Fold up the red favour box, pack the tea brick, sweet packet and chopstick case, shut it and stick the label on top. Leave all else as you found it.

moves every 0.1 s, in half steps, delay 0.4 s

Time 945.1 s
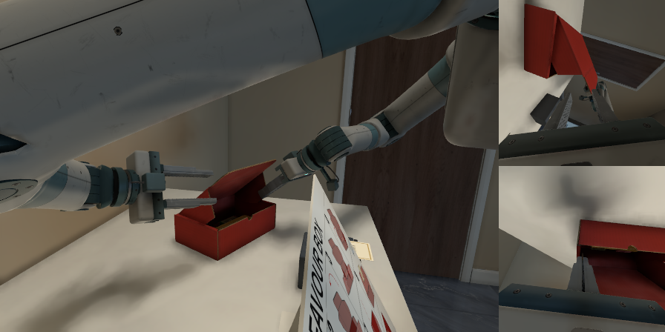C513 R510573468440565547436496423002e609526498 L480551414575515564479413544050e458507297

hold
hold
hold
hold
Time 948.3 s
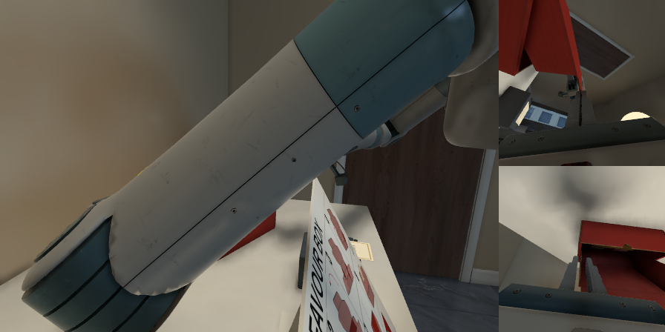C513 R516568466440565547437499422020e610526499 L491546423577483561453420538002e474536307

R486486523481438455500 L504500499501500501500
R476488515476438456500 L504502499504500504500e508512506
R472486514475436457500 L504502496506500506500e513516507
R473486513475436457500 L504504496504500507500e515520507
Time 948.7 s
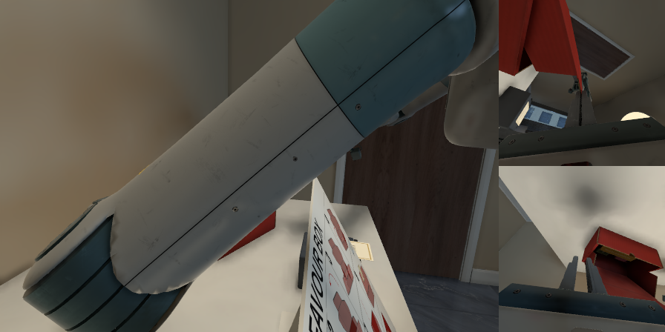C513 R525561472443574536459512410020e619510509 L491546423577483561453420538002e474536307

R474484514475436457500 L504504496504500507500e515518507
R476484513475436457500 L506504497504500507500e514518509
R476482513475436457500 L506504497506500506500e514516509
R477482514475436457500 L506504497506500506500e513514510
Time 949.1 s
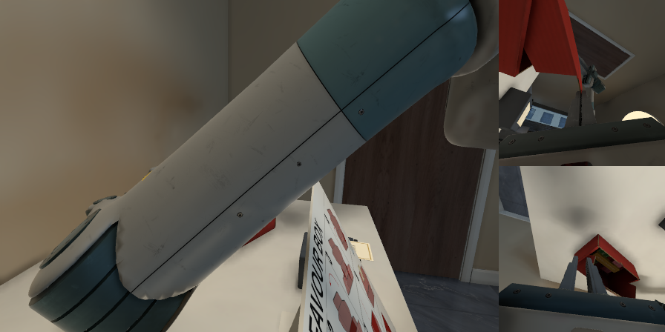C513 R521560475456589509494507400020e622492516 L491546423577484561454419536002e475537307

R479482515475436457500 L504504496506500506500e510510510
R479482515475436457500 L504504496504500507500e506508509
R479480515475436457500 L504504496504500507500
R477478514476436456500 L504504496504500507500
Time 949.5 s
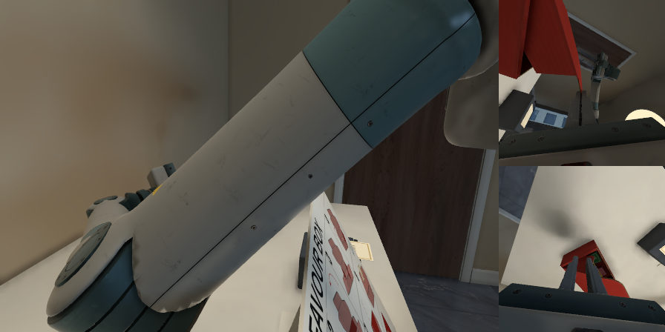C513 R517558478479597486528492404020e613482517 L492547423578485561457416534002e477540307

R469474505478436457500 L504504496504500507500
R458468491478440460540 L504504496504500507500
R442468456485454470540 L503504497506500509500
R430472420492472483540 L503504497506500509500
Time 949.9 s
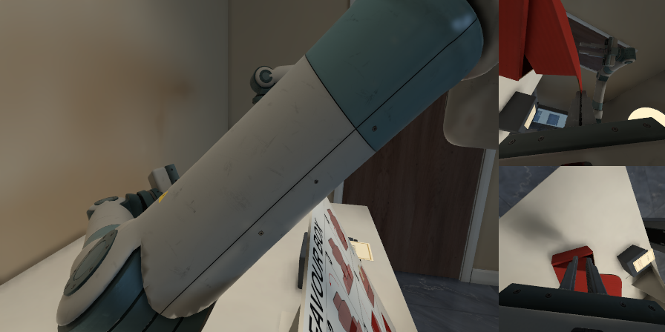C513 R513556481510595470554470421020e594479512 L492548422578486561459414532002e479541307

R426494391499488493540 L504504496506500509500
R427516375501496499540e413516414 L506502497504500507500
R430536369501500501531e421524415 L506504497504500507500
R435544374503500503518 L506504497506500509500
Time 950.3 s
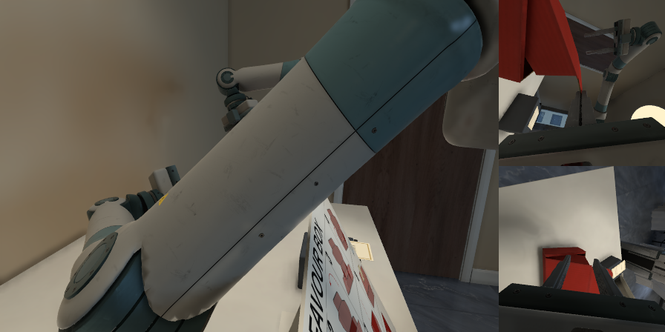C513 R506551479538586466566449444065e568479499 L492549422579487560462412530002e479542307

R457542402 L507512496517500520500
R481538438 L509520494529500536500
R502530470 L510528496539500548500
R510524487500500503504 L510534496545500557500
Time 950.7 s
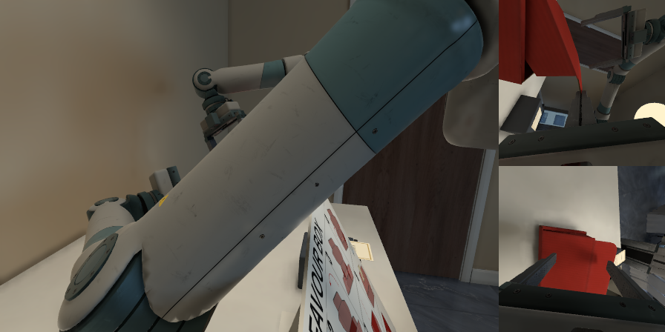C513 R494553460540586468567448447125e553481485 L493549422579488560465410528002e479542307

R514518492504500507500 L507536499546500561500e501502507
R514516492510500513500 L504538499548500563500e500500503
R514514492515500519500 L499536501549498564500
R514510492517500523500 L496536504550498563500
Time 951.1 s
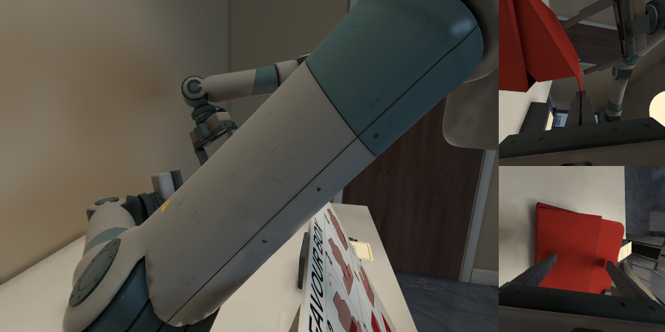C513 R490560450540586469567449446123e547485478 L494553421581493558481403514002e480543308

R511506494513500518500 L493534507550498563500
L490534510550500563500
R504500499 L486532514549498561500
L484530515549498561500
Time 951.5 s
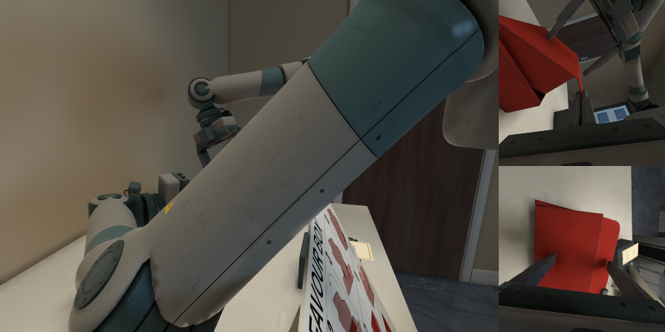C513 R492562449534590474570457444127e551486482 L494559421581505558514402489002e481543308

R503500500500500500500 L483526517548498560500
L483522517546498558500e507506499
L484516515541500550500
L487510513531500540500
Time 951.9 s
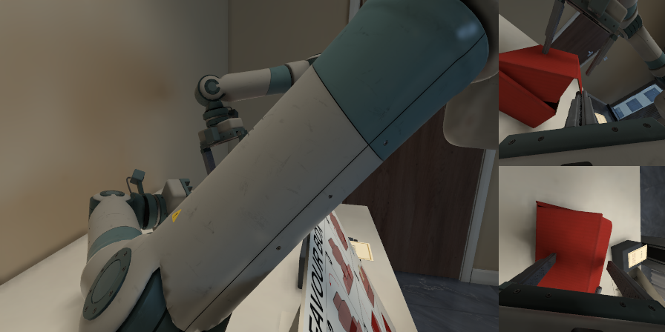C513 R492563448528593478573464442127e555485486 L492565422578515561544417464002e482545308

L491506508520500526500
L499500504508500511500
L509492494492500489500
L518484487473500467500
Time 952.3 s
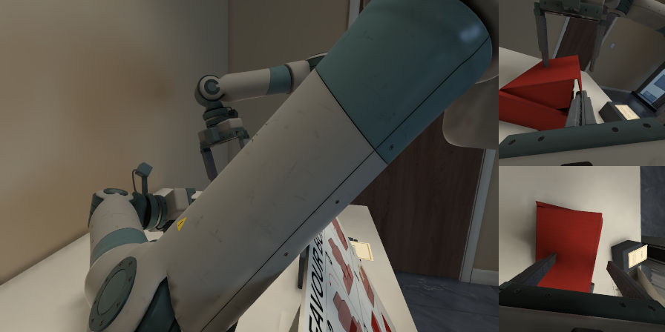C513 R492563448528593478573464442127e555485486 L489569425572523565565444448002e484546307

L521480485465500456500
L520478486465500456500
R504500499 L517480489469502460500
L516480490471502464500
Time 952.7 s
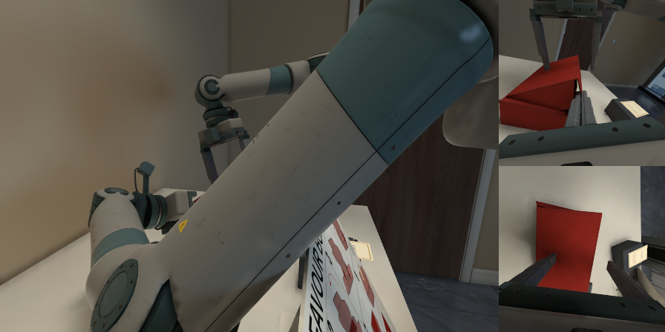C513 R492563448528593478573464442127e555485486 L488569425571524566567448447002e484546307

L516476490468500459500
L517472489464500454514
L516476490469500463500
L510484493482502476500
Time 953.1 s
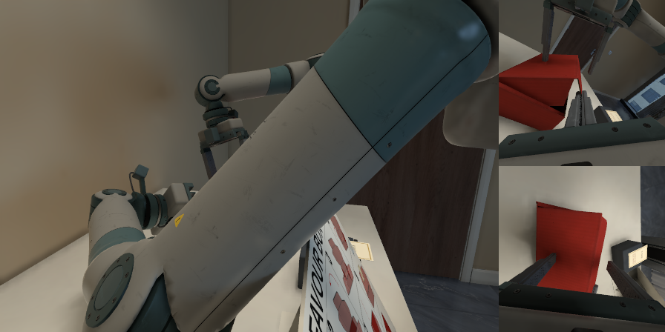C513 R492563448528593478573464442127e555485486 L491566423576518562552425459002e483545307

hold
L500496497496500496500
L479492481493500493500
L452484463487500487500e475476491
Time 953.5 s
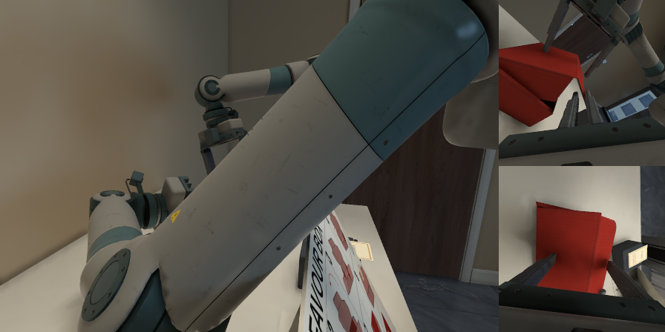C513 R492564448528593478573464442127e555485486 L493562421579512560533409474016e482545308

L424472454483496489500e461460483
L406462458477492494484
L401472491465482507500
L402492529450472518500
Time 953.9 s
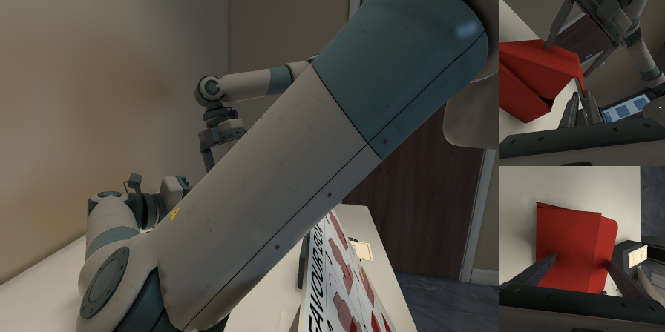C513 R492564448528593478573464442127e555485486 L492562420580510559529407477016e482544308

L405512557439466526500
L405520571435462531500
L403526578433460532500
L406530584436460532500
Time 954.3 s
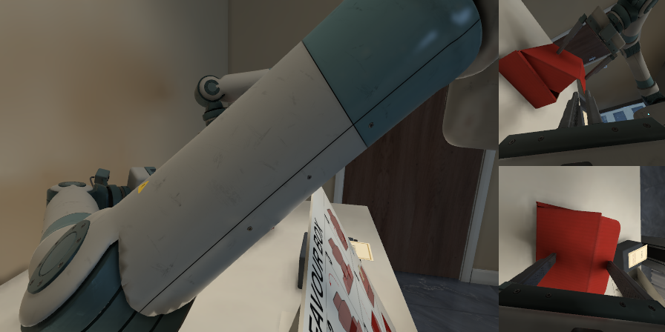C513 R492564448528593478573464442127e555485486 L477557415577517562528404492016e476537304

L424538600449468525500
L445546613466478517500
L474556624482488510500e500486646
L498562629491494506500
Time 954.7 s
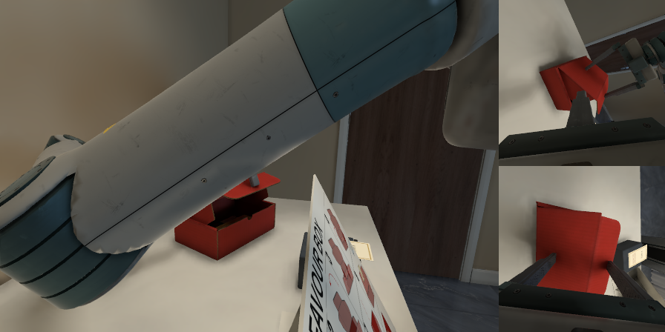C513 R492564448528593478573464442127e555485486 L462561426560550563539413531000e466526308

L527566625
L551566612
L552550581
hold
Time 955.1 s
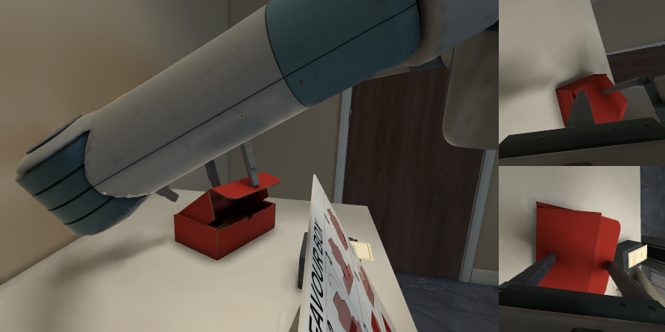C513 R492564448528593478573464442127e555485486 L453569443548566558542425551000e462520326

L517510517
hold
hold
hold
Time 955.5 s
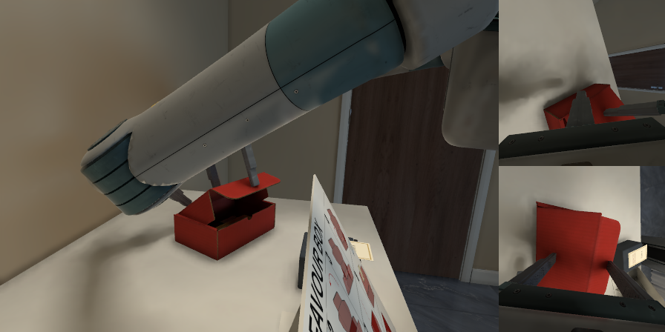C513 R492564448528593478573464442127e555485486 L459578460547567558542426552000e467522344

L531518531
L552536556
L555538558
hold
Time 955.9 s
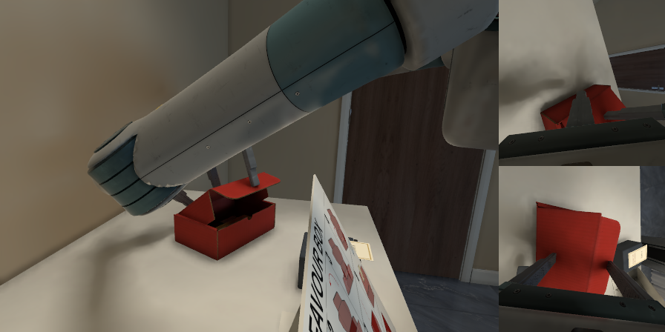C513 R492564448528593478573464442127e555485486 L460579461546567558542426552000e468523346

L514508514
hold
hold
hold
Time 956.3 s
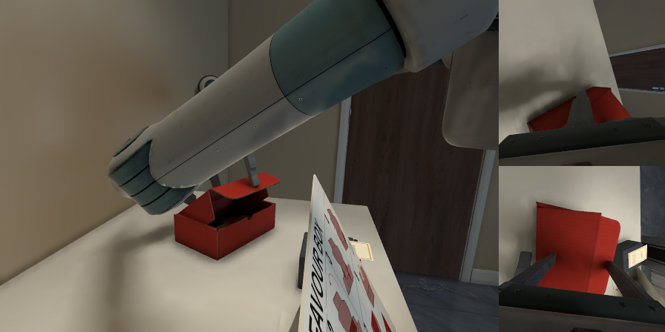C513 R492564448528593478573464442127e555485486 L466584468547567558542426552000e471525352

R503500500501500501497 L509498494
R503502500503500503500 L513498490
R503504500504500504500 L517498486500498500500
R501504501504500504493 L517496486
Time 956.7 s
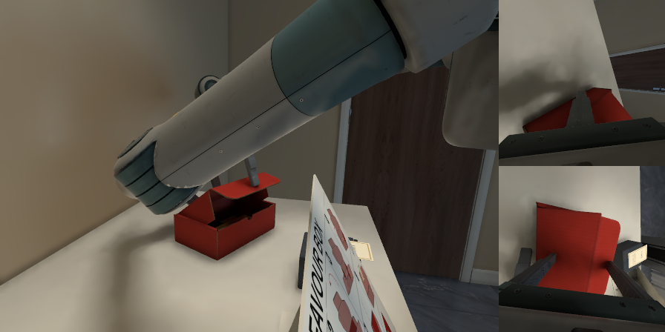C513 R492564448528593478573464442127e555485486 L467585469546567558542426552000e472526354

R500508503506500509500 L513496490
R499510504510500513492
R497510506511500514500e511492511
R494510506513500516491e506490509
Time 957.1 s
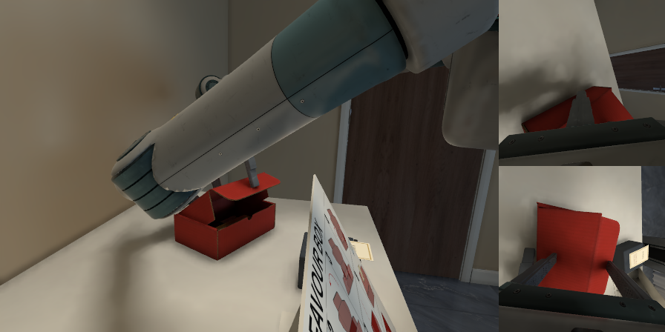C513 R492564448527594479574466442117e555485487 L468585468546567558542426552000e472527352

R493508507511500514500
R491508508511498514490
R490508510510500513500
R489508511508500511488
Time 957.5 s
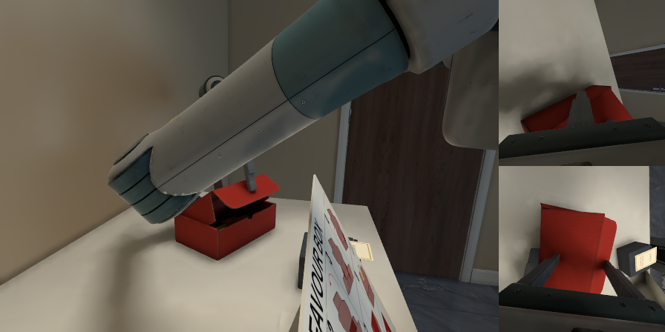C513 R492565449521596483575473440101e557485488 L469584467546567558542426552000e472527350

R487506513
R487506513507500507500
R491510508508500511500
R497516503513500516500
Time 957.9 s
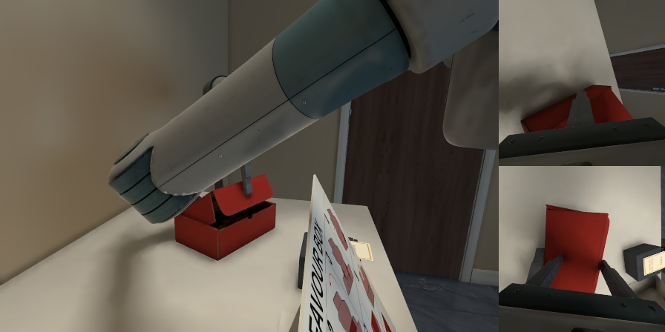C513 R491567450514598489577482439082e558483490 L469584467546567558542426552000e472527350

R503522500515500521500
R504524499517500523500
R504524499518500524500
R503524500520500523500
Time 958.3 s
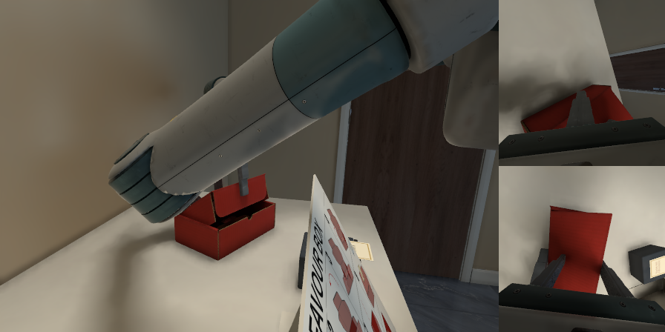C513 R489568451511599492578487439081e558483490 L469584467546567558542426552000e472527350

R504524499520502523500
R504524499517502523506
R504520499
R506514497504500507500
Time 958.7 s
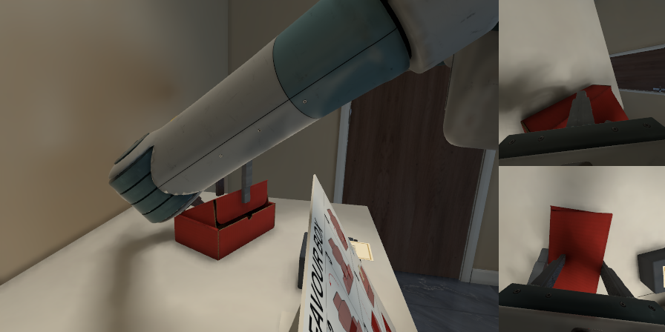C513 R490571450500600500579500439081e561483493 L469584467546567559542426552000e472527350

R507508496500500500500
R509508494497500494517
R513510490492500486500
R520510483485500479500e487508487
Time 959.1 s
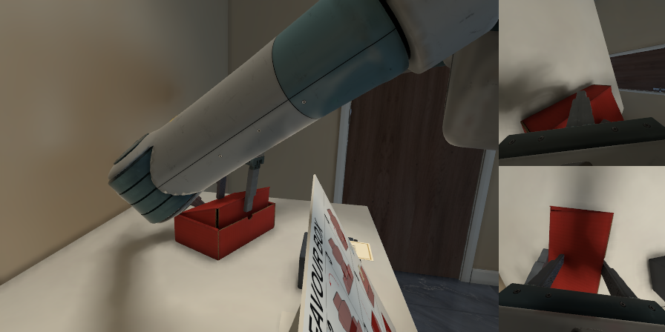C513 R491574450489599508578513439088e563485494 L469584467546567559542426552000e472527350

R520512483480500474500
R516516487478500474500 L499494496
R510516493482500479500 L482478484
R507514496486500483500 L463458469
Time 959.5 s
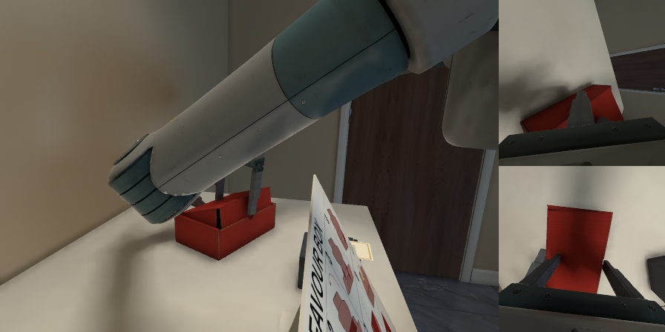C513 R492576449493600506578509438105e563486494 L469584467546567558542426552000e472527350

R506512497490500487500 L447440454e465466470
R506506497493500490500 L445436450
R506474497 L458452463
R507444496 L478472480
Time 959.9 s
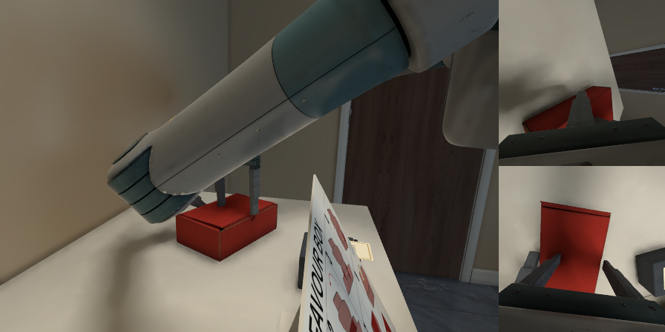C513 R493577448505600496578493438105e561487492 L468583466546567558541426552000e472527349

R506438497
hold
hold
hold
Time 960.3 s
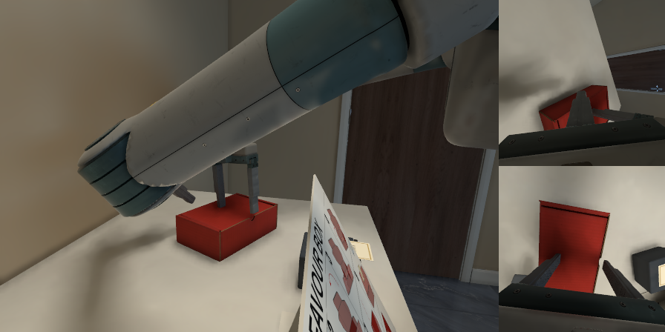C513 R493576448509599493578488439105e560488491 L460575459546567559541426553000e466522343

hold
hold
R507474501496488521494 L499484493500514517500
R513450502493478541471e576478563 L493468484501528535500
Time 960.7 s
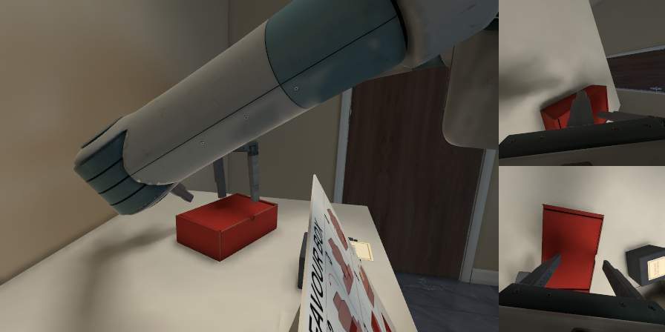C513 R494570448510599492578487439105e561484492 L459574459546567558541426552000e466522343

R521430507491468559500 L487456476501540550500
R530426507492464566476 L488456470500546554500
R537428509495464569500 L483460466498548552500
R542432509498464572478 L480464463497550551500
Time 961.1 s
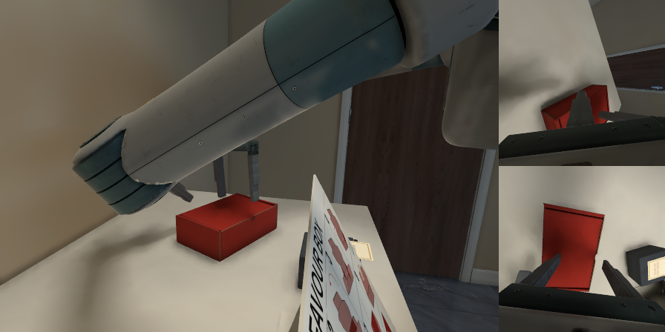C513 R494568447507599491580489441087e561484493 L459573458546568557545427551000e465521343

R547432510502466574500 L476466459494552548500
R549432510505466574500 L475466457493554547500
R552430510509470572500 L476466456491556545500
R554430512514472574500 L476466456490558544500
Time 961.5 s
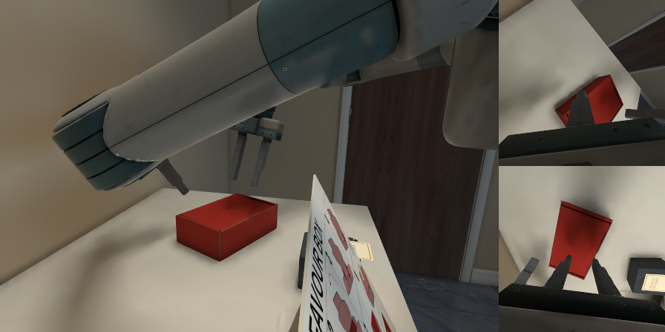C513 R498557449474595486588518457037e581480506 L457567454537580547575444536000e461514342

R554432512516474574500 L475466455488560542500e483444514
R554434512519476574500 L473466456487560538500e484442515
R549442510522480574500 L473468456484560535500
R545452509523484572500 L475472457484558532500
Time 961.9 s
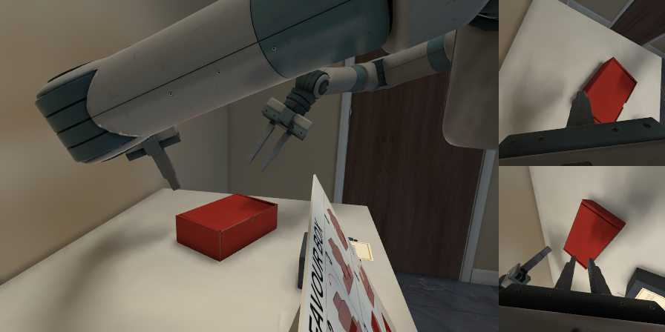C513 R505547451441579481580553473029e608484515 L453562448527590535593467513000e457506342

R537470509524488567500 L479478462483554528500
R530486507522492560500e605580456 L483484469484550524500
R524498504521494552500e582578453 L485490473484546521500
R516504502514496537500e554560464 L486500474481548521500
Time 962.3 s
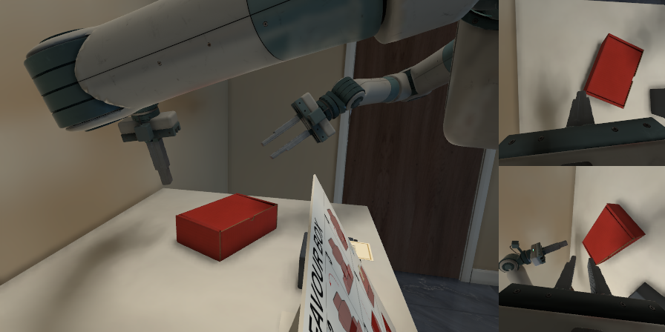C513 R513537453417552479555583489029e635491516 L448557441517596521598487483000e454497343

R510504499510498521500e530540476 L486508474481552521500
R504502499e511520489 L489508480483542517500
Re501508496 L494506486490526510500
hold
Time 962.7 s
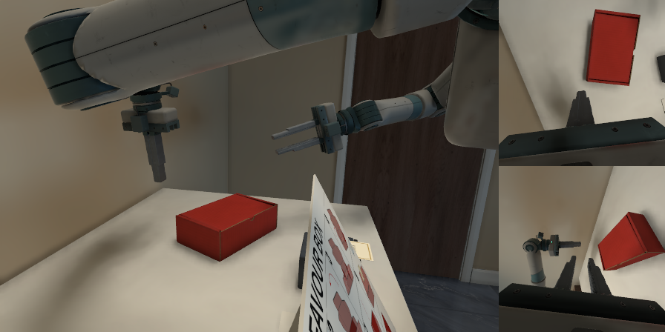C513 R518534455406526480526596502029e653503510 L446555436508599509590497457000e453492345

hold
hold
hold
hold
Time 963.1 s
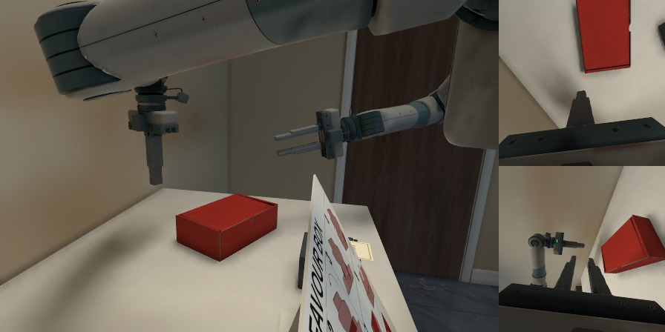C513 R518535455404521480520598505029e658507507 L444556434500600500579500439000e454489349

hold
L500498497
L499500496
hold
hold
L500498497
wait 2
B499498500
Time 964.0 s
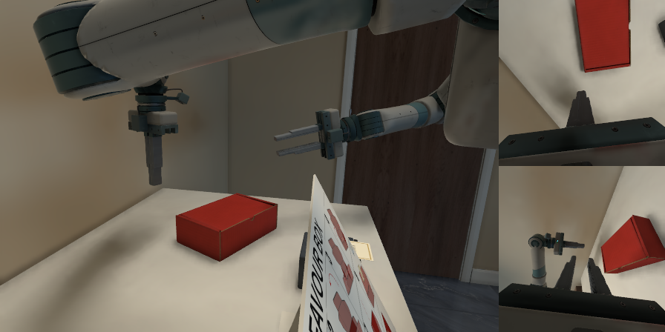C513 R518535455404521480520598505029e658507507 L444556434500600500579500439000e454489348

B495490500
B489478500
B483465500
B479454499
B475446498
B472441499
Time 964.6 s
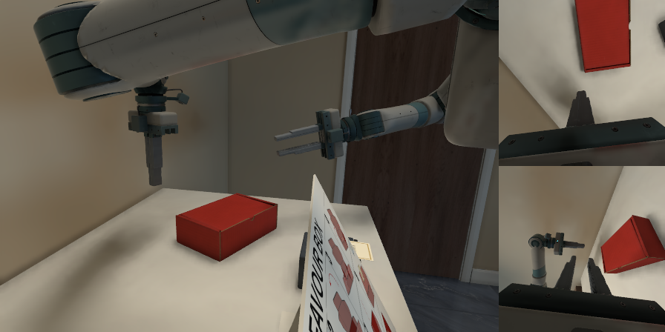C513 R519535455404521480521598505029e659507507 L444557434500600500579500439000e455489349

B471440499
B472442499
B474446499
B478453500
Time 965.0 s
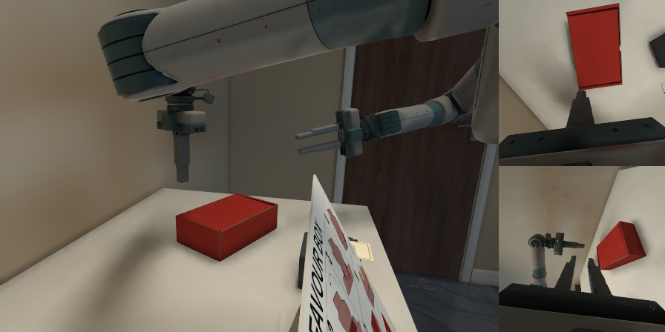C513 R537535464404521480520598505029e677507515 L462556443500600500579500439000e472489358

B483462500
B488474499
B493487499
hold
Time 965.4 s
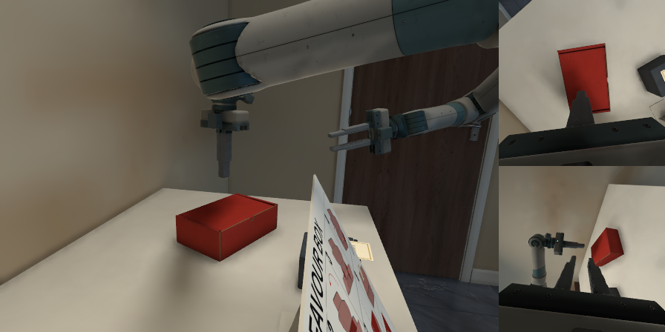C513 R562535476404521480520598504029e701507526 L487556455500600500579500439000e496489369

hold
hold
hold
hold
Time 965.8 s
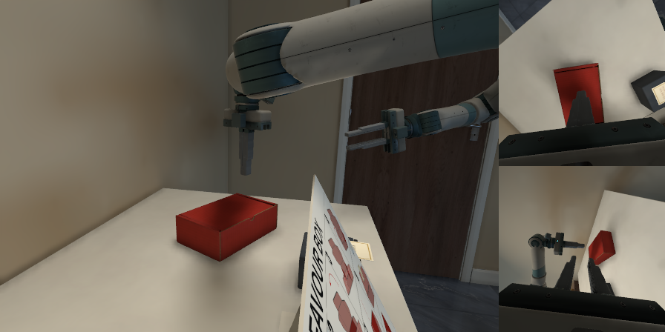C513 R574535482404521481520598504029e712508532 L499556461499600500579500438000e508489375

hold
hold
hold
R499500453 L470486482
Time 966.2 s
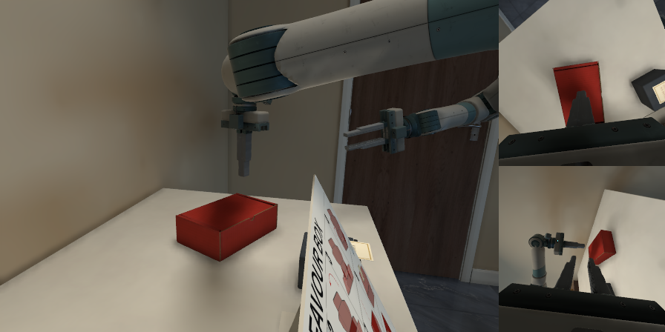C513 R572535481404521481521598505029e712507532 L497557460500600500579500438000e508489375

R499504411 L449476469
R499520374 L446474469
R497538364
R497554364 L486494489500502500500
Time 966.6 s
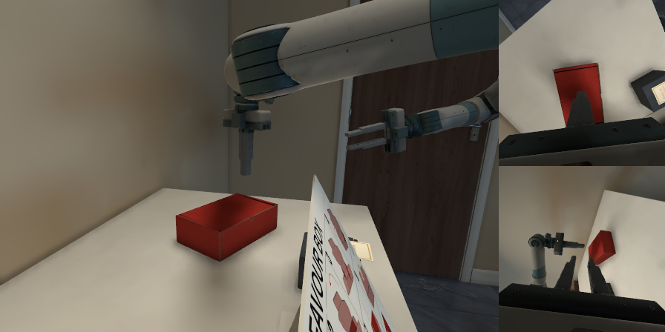C513 R573535481404521481520598504029e713507532 L498556460500600500579500438000e508489375

R499564366
R499568368
R500570367e452612415 L503498497500500500500
R499570368
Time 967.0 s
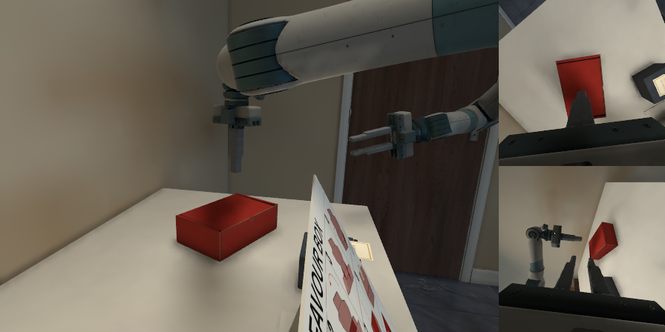C513 R573537466404521481520598505029e706517529 L491553456500600500579500438000e506487372

R500570367
R499570368 L501498499
R499570368
R499572368
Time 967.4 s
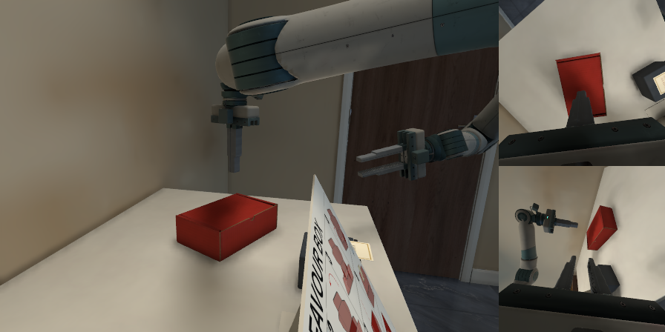C513 R572548446404521481520598504029e698536517 L491553456500600500578500438000e506487372

R500574370e482572385
R499578374
R500578384
R500560415
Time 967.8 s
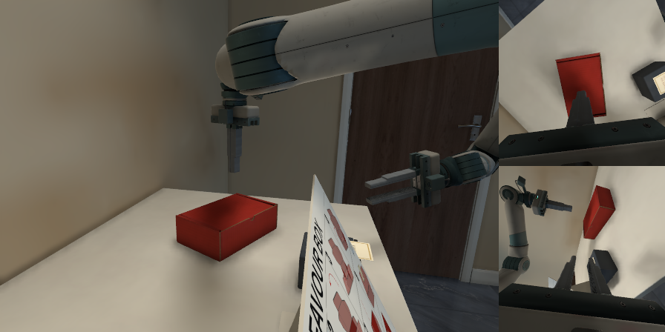C513 R572559425404521481520598505029e693552501 L491553456500600500578500438000e506487372

R503534452
hold
hold
hold
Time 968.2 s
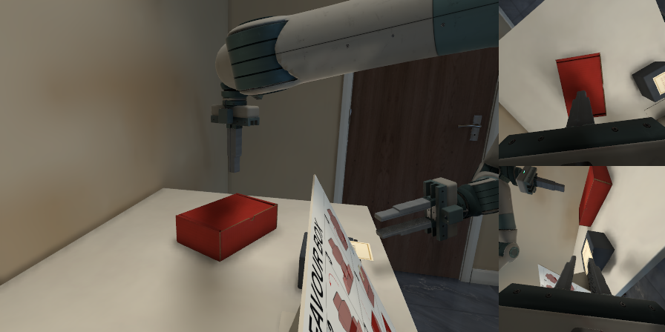C513 R571571406404521481520598504029e692563482 L491553456500600500578500438000e506487372

hold
hold
hold
hold
